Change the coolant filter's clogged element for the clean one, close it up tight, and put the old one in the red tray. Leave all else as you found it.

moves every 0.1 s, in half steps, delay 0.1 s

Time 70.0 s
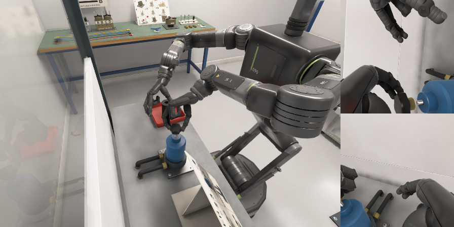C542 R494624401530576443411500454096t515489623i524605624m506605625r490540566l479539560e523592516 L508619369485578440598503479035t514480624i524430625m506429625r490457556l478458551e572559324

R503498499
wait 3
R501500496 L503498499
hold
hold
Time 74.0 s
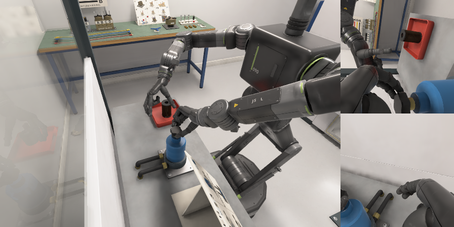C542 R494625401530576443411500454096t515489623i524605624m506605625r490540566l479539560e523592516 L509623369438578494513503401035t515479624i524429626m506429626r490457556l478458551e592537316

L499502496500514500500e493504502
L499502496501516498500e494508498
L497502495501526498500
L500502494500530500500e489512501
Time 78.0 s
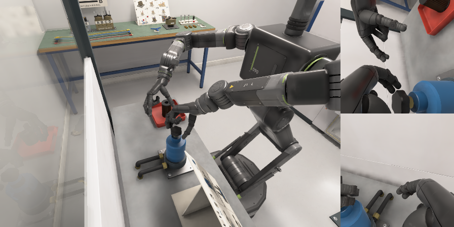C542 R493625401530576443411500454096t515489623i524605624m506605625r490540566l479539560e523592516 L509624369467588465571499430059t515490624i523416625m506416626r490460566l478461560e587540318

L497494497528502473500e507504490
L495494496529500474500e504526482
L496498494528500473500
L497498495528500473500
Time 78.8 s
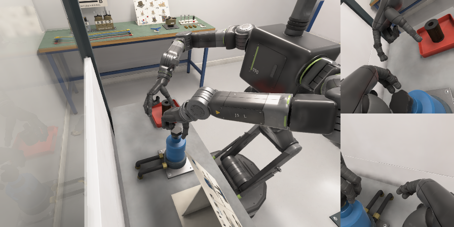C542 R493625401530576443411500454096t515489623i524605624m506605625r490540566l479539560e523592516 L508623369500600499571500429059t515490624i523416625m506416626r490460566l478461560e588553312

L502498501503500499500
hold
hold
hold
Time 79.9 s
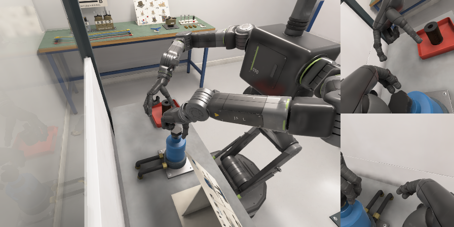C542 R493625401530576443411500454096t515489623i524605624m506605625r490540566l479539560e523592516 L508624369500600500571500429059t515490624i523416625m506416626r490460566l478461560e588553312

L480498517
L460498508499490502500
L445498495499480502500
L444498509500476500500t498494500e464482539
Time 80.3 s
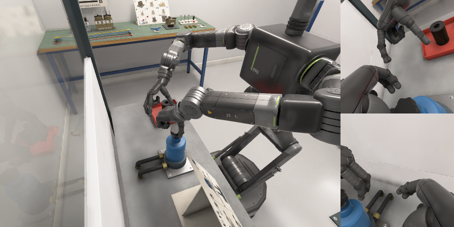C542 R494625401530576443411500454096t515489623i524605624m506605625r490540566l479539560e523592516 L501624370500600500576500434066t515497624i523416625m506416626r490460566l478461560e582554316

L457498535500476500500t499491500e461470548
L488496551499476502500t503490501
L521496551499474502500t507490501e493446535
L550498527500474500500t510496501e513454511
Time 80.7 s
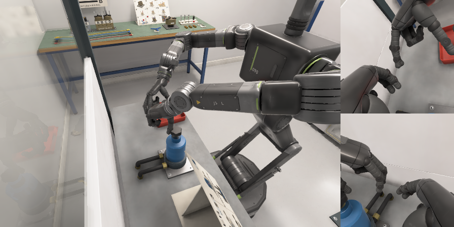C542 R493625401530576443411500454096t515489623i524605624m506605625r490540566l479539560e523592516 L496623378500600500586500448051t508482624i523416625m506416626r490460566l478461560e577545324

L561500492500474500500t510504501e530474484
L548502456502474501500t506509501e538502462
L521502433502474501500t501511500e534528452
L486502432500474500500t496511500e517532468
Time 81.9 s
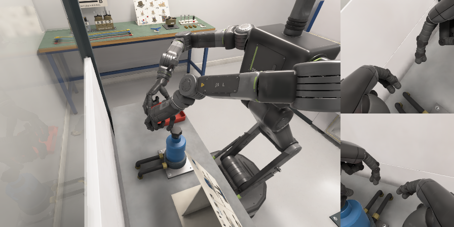C542 R493625402530576442411500454096t515489623i524605624m506605625r490540566l479539560e523592516 L498623375500600500600500500044t516476623i523416625m506416626r490460566l478461560e577543325

L549504446500474500500t503515502e529504467
L516504430500474500500t497514501e525526460
L483504427500474500500t493510500
L455502452500474500500t492501500
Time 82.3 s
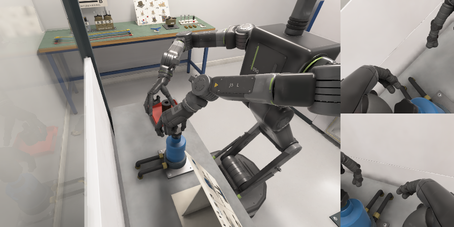C542 R494625401530576443411500454096t515489623i524605624m506605625r490540566l479539560e523592516 L503624364500600500598500519070t523501624i523416625m506416626r490460566l478461560e582546319

L443498488499476502500t491492500
L454498525499476502500t497490500
L478496550499474502500t503490501
L516496556500474500500t510494501e471484543
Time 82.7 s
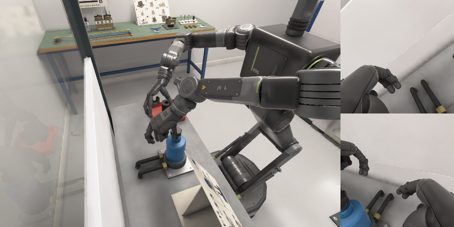C542 R493625400530576443411500454096t515489623i524605624m506605625r490540566l479539560e523592516 L494624364500600500593500536054t504485623i523416625m506416626r490460566l478461560e575547326

L549500545500474500500t512502501
L568502511500474500500t510512502
L567504473498474499500t503517502
L540502441498474499500t496515501
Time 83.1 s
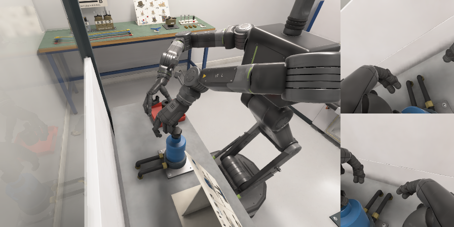C542 R493625402530576442411500454096t515489623i524605624m506605625r490540566l479539560e523592516 L504623369500600500585500552056t525487625i523416625m506416626r490460566l478461560e575543328

L510502428500474500500t493509500e516500482
L478502438500474500500t492500500e497504501
L453500464500474500500t492491500e479508520
L449498501500474500500t499487500
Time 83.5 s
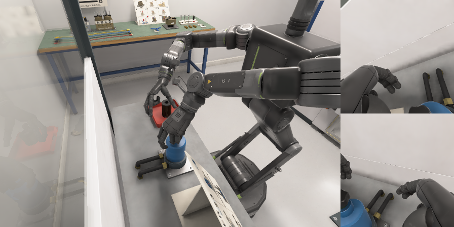C542 R494624400530576443411500454096t515489623i524605624m506605625r490540566l479539560e523592516 L502624357500600500574500567070t508501623i523416625m506416626r490460566l478461560e576544327

L460498533500474500500t506487501
L492498556499474502500t511493501
L527500559499474502500t513501501
L558502535498474499500t509510501
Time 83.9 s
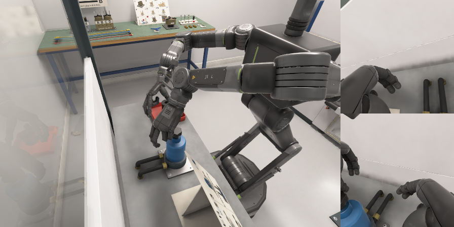C542 R493625401530576443411500454096t515489623i524605624m506605625r490540566l479539560e523592516 L498624365500600500560500580045t518477623i523416625m506416626r490460566l478461560e569544336

L573502502498474499500t502514501
L562498463500474500500t496513501e519486481
L539500437500474500500t494508500
L502500434501476498500t493500500
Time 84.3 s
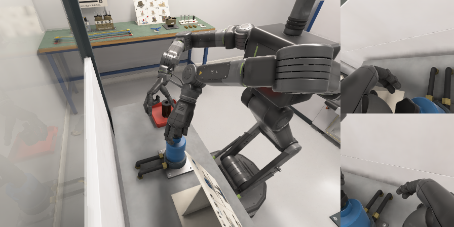C542 R494624402530576442411500454096t515489623i524605624m506605625r490540566l479539560e523592516 L509624362500600500545500589070t522501624i523416625m506416626r490460566l478461560e572542333

L473500439498476499500t492491500
L471498438t497486500
L490498446499492502500t506485501
L532502485t505492501e518490483
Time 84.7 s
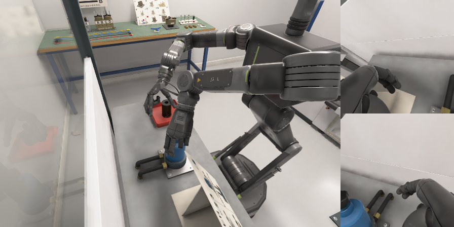C542 R493625401530576443411500454096t515489623i524605624m506605625r490540566l479539560e523592516 L506624350500600500535500594060t513491624i523416625m506416626r490460566l478461560e573544330

L566498530t502498501e514480496
L559494565t501501500e496480520
L527496584
L479502577
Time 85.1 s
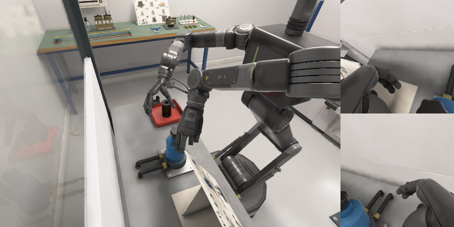C542 R494624401530576443411500454096t515489623i524605624m506605625r490540566l479539560e523592516 L516624361499600500535501594058t515489624i523416625m506416626r490460566l478461560e572541333

L449504559t500498500i500503501m500503500e454538544
L459500529t500492500i500509501m500509500e472534521
L487494506t500488500i500512500m500512500e492514504
Lt500489500i500512500m500513500
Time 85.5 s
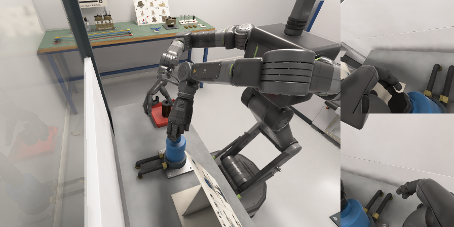C542 R493625401530576443411500454096t515489623i524605624m506605625r490540566l479539560e523592516 L508624369500600500534500594043t515483624i523424626m506424626r490460566l478461560e566546339

Lt500490500i500513500m500513500
Lt500497499i500502499m500502499
Lt500484496i499506497m499507496r500500498l501500498
L504498501500504500500t501471491i498511496m499512494r500500497
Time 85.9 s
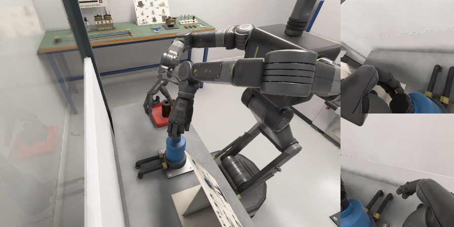C542 R493625401530576443411500454096t515489623i524605624m506605625r490540566l479539560e523592516 L508624369500600500535500594036t516480625i524429625m506429626r490460566l479461559e566546339

L504496499500528500500t502463487i498517495m499517493r500500497l501500497
L503496497500552500500t502464487i498518495m500518493r500500497
L503496497500564500500t501463486i498521494m500520492r500500497l501500497
L503496499500566500500t499462486r500500497e534494454
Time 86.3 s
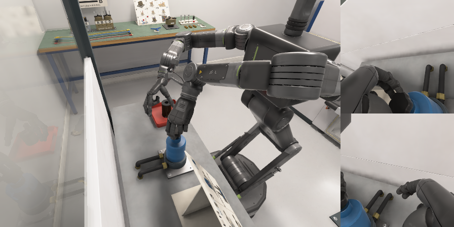C542 R494625401530576443411500454096t515489623i524605624m506605625r490540566l479539560e523592516 L508624369501600499562500579034t521478624i523429625m506430625r490460562l479461556e571546333

L501496498502568501500t496462486r500500497l500500498
L502496501502570501500t494462485m500518493r500500497l500500498e542500448
L502496501499568502500
L501496503499564502500t490462485m501516493r500499498l500499498
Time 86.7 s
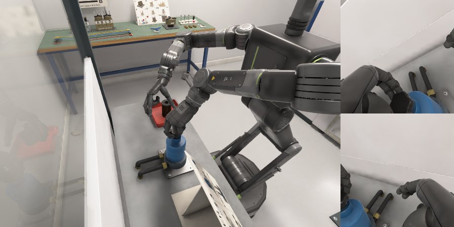C542 R493625401530576443411500454096t515489623i524605624m506605625r490540566l479539560e523592516 L508624368500600499591500541032t526478624i522429625m504432625r491460558l479461553e579545323

L501496503500552500500t487462485
L502498501500500500500
Lt484462485i500523494m501514494r499499499l500499499
hold
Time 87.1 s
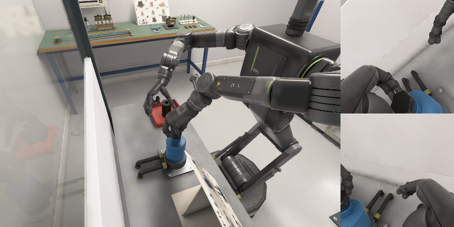C542 R494625401530576443411500454096t515489623i524605624m506605625r490540566l479539560e523592516 L508624368500600499595500531033t523478624i522428625m505432625r490459557l479459552e580547320

hold
Lt486462484i499522493r500498499l500499499
Lt488463486i499521494r500499499
L501498504500494500500t494482496i500510498m501507498
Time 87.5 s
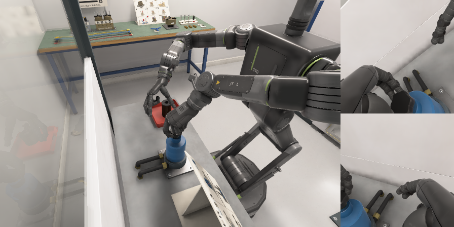C542 R494625401530576443411500454096t515489623i524605624m506605625r490540566l479539560e523592516 L508624368500600499595500532033t521478624i523428626m505432625r490458556l478458551e580547320

L500498506500478500500t502500500i500500501m500499500r500501501l500501501e483492522
L499498508500478500500t502501500i500499500r500501501
Lt502501500i500498500m500499500
L503490505t502500499i500498499m500499499
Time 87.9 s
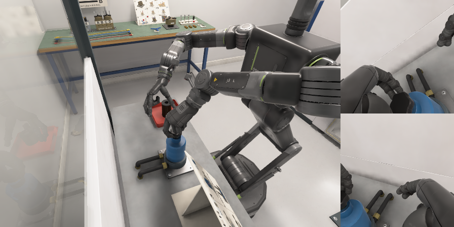C542 R493625401530576443411500454096t515489623i524605624m506605625r490540566l479539560e523592516 L508624369500600499590500543038t522482625i523427626m505429626r490459557l478459552e578546323

L504476501t501502500i500496500m500498500
L508454496502500501500t497507500i500492500m500491499r500501504l501501502
L514434490504500501500t495510500i500489500m501485499l501502503
L524428476513504504500t494508500i501493500m501489500l501501505
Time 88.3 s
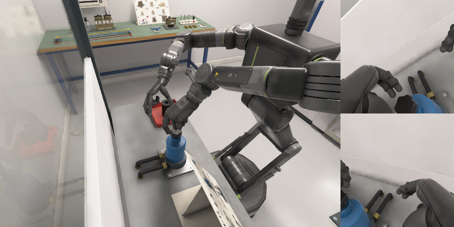C542 R493625401530576443411500454096t515489623i524605624m506605625r490540566l479539560e523592516 L509615369499600501590500543053t520487624i523419626m505420625r490460560l478460553e582542322

L535436463524508510500t496504500m501496500r500500505e584496435
L544444453532510512500l500500502e605512422
L548448450534510513500t499500500r500500504l500500502e612526425
L547452452532510512500
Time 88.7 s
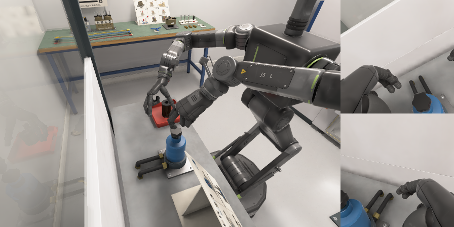C542 R494625401530576443411500454096t515489623i524605624m506605625r490540566l479539560e523592516 L517603361492597521593500537061t516491624i524415626m506415625r490460565l478461557e602544307

L543454457530510512500l500500502
L534464467524508510500t499500500
L524472478517506507500
L514484490510504503500
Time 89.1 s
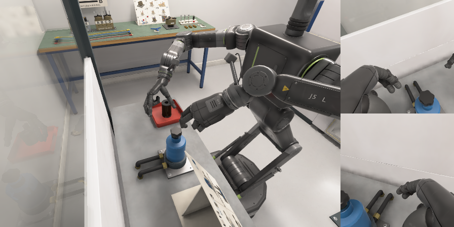C542 R494625401530576443411500454096t515489623i524605624m506605625r490540566l479539560e523592516 L524595354486591538595501531061t515491624i524415626m506415625r490460566l478461559e620551299

hold
hold
hold
hold
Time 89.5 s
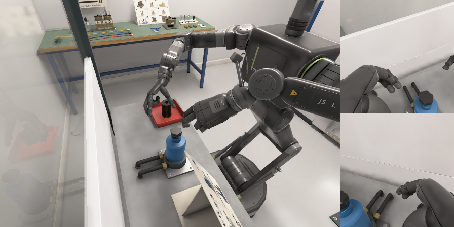C542 R493625401530576443411500454096t515489623i524605624m506605625r490540566l479539560e523592516 L524594353486591540595501530061t515491624i524415626m506415625r490460566l478461559e621552298

hold
hold
hold
hold
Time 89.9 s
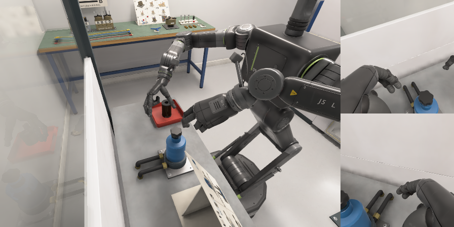C542 R494625401530576443411500454096t515489623i524605624m506605625r490540566l479539560e523592516 L524594353486591540595501531061t515491624i524415626m506415625r490460566l478461559e621552298

hold
hold
hold
hold
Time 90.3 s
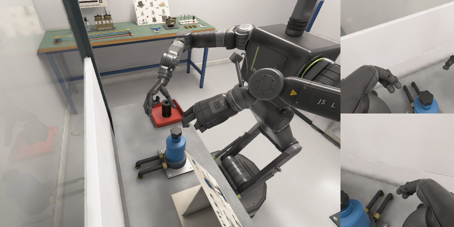C542 R493625401530576443411500454096t515489623i524605624m506605625r490540566l479539560e523592516 L524594353486591540595501531061t515491624i524415626m506415625r490460566l478461559e621552298

done
